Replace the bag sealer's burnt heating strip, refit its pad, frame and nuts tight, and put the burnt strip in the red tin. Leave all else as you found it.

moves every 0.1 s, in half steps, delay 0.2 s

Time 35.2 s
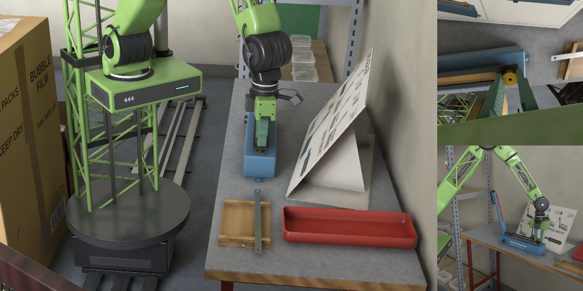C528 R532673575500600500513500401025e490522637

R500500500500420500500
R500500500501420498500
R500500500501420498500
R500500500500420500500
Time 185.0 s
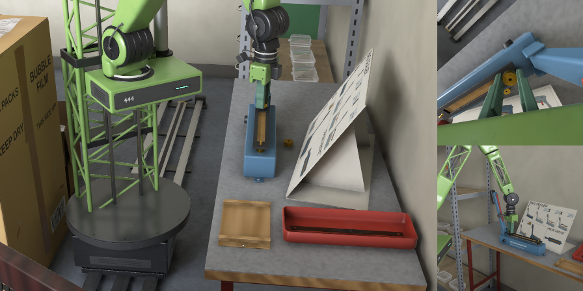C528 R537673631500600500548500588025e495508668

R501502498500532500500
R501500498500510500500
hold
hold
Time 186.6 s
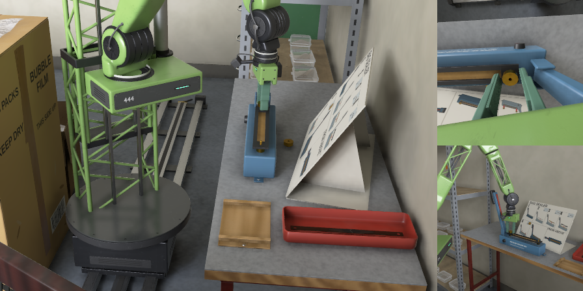C528 R537673631500600500472500596036e495508668

R500500500500418500500
R500500500500420500500
R500500500500420500500
R500500500500420500500
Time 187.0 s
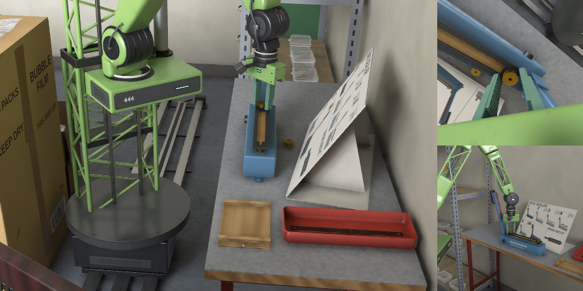C528 R537673631500600500427500568036e495508668

R500500500501418498500
R500500500501418498500
R500500500500420500500
R500500500500420500500
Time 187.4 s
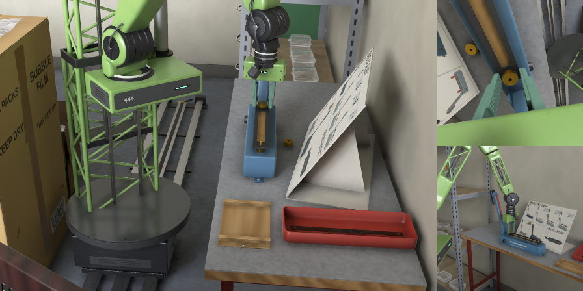C528 R537673631500600500400500505036e495508668

R500500500500422500500
R500500500500430500500
R502500501500444500500
R500500500500470500500
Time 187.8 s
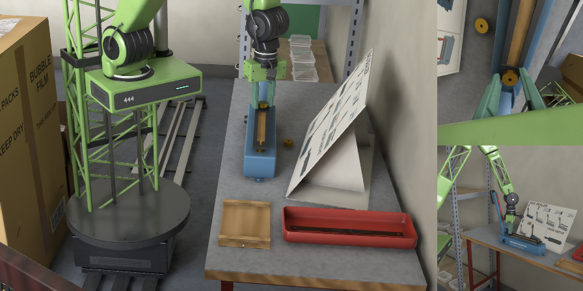C528 R537673631500600500414500450036e495508668

hold
hold
R500500500500500500479
hold
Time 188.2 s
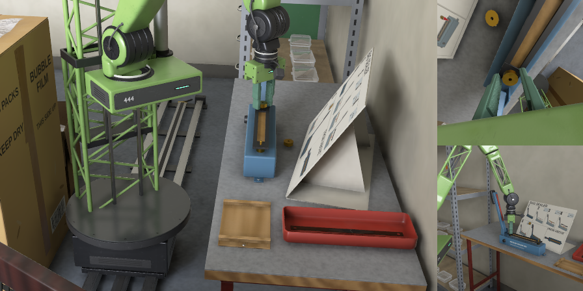C528 R537673631500600500421500439036e495508668

hold
hold
hold
hold
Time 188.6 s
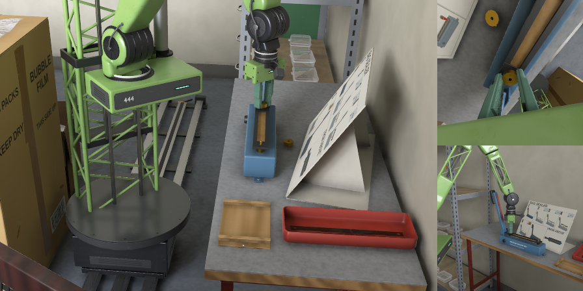C528 R537673631500600500421500439025e495508668

R500498500500512500500
R500498500500542500500
R500498500500568500500
R500498500500580500500
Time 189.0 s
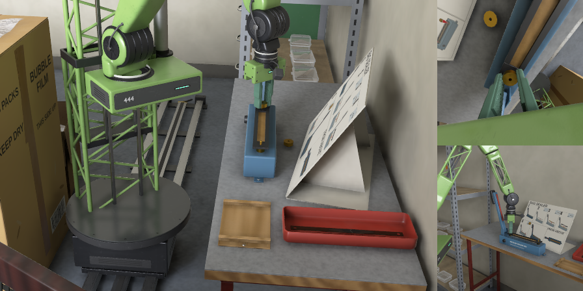C528 R537673631500600500413500450025e495508668

R500498500500582500500
R500498500500582500500
R500498500500580500500
R500498500500580500500
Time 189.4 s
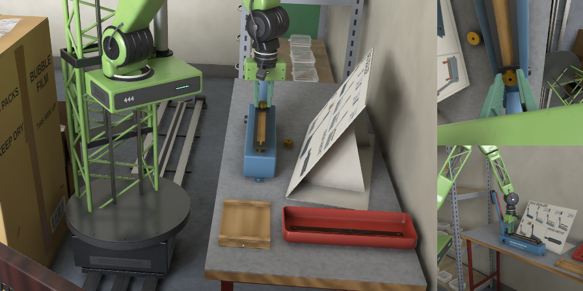C528 R537673631500600500400500502025e495508668

R500498500500582500500
R500498500499582502500
R500498500499580502500
R500498500500582500500
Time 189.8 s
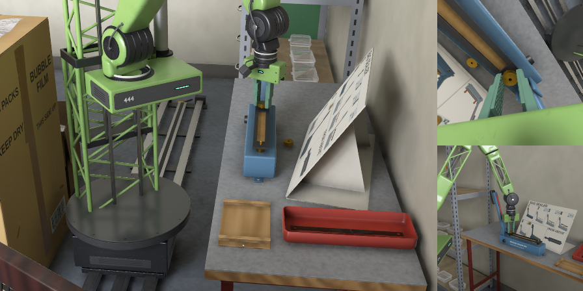C528 R537673631500600500419500559025e495508668

R500498500500582500500
R500498500500580500500
R500498500500580500500
R500498500500582500500
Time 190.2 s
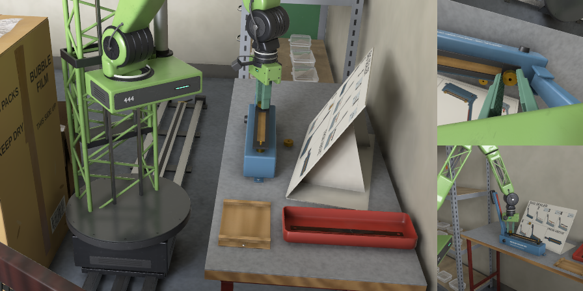C528 R537673631500600500475500597025e495508668

R500498500500582500500
R500498500500582500500
R500498500500582500500
R500498500500578500500
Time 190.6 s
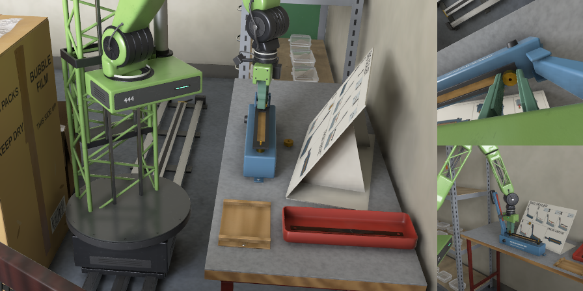C528 R537673631500600500537500593025e495508668

R500498500500568500500
R500498500500552500511
R500498500500526500500
hold
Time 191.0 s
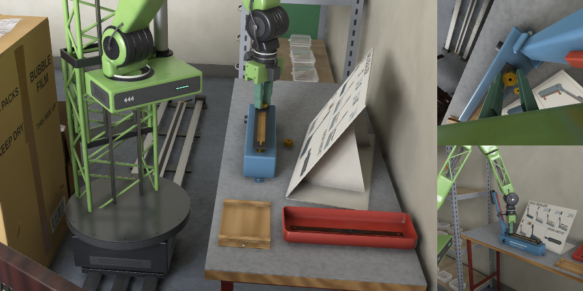C528 R537673631500600500577500564026e495508668

hold
hold
hold
R500502500500466500500
R500500500500432500500
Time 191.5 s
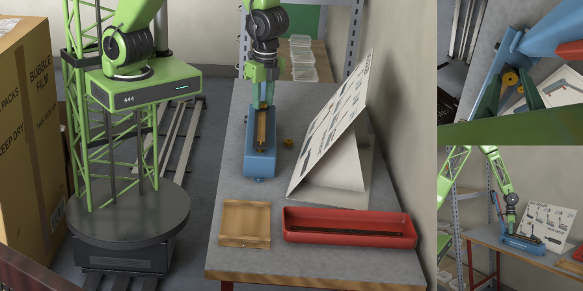C528 R537672631500600500579500561036e495508668

R500500500500420500500
R500500500500420500500
R500500500500418500500
R500500500500418500500
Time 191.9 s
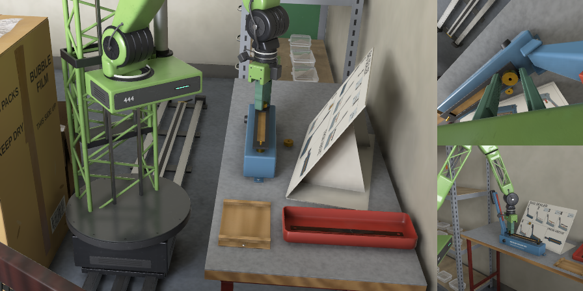C528 R537673631500600500542500591036e495508668

R500500500500420500500
R500500500500420500500
R500500500500418500500
R500500500500418500500
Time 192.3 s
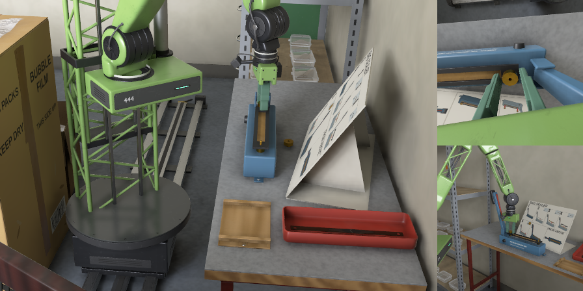C528 R537673631500600500474500597036e495508668

R500500500500418500500
R500500500500420500500
R500500500500420500500
R500500500500420500500
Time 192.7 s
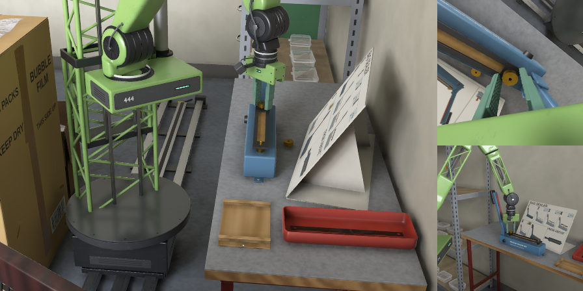C528 R537673631500600500428500569036e495508668

R500500500500418500500
R500500500500418500500
R500500500500420500500
R500500500500420500500
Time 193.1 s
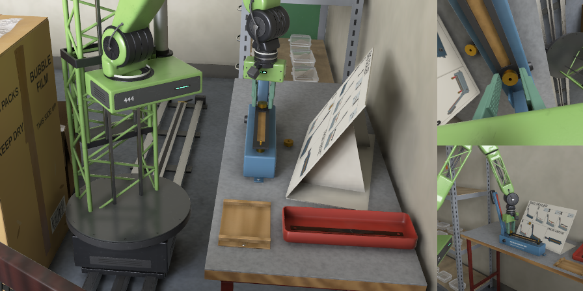C528 R537673631500600500401500514036e495508668

R500500500500420500500
R500500500500428500500
R500500500500444500500
R500500500500468500500
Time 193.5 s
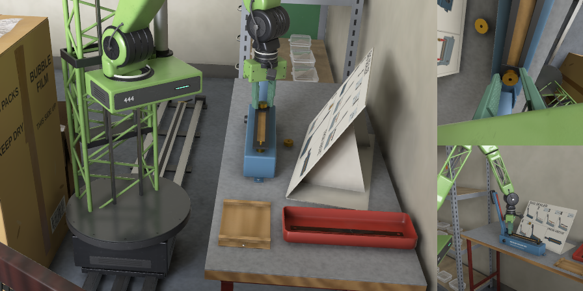C528 R537673631500600500413500450036e495508668

hold
hold
R500500500500502500479
hold
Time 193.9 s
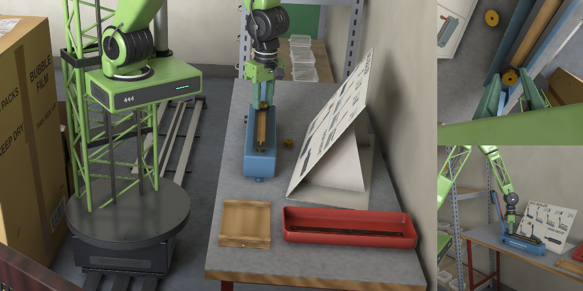C528 R537673631500600500421500439036e495508668

hold
hold
hold
hold
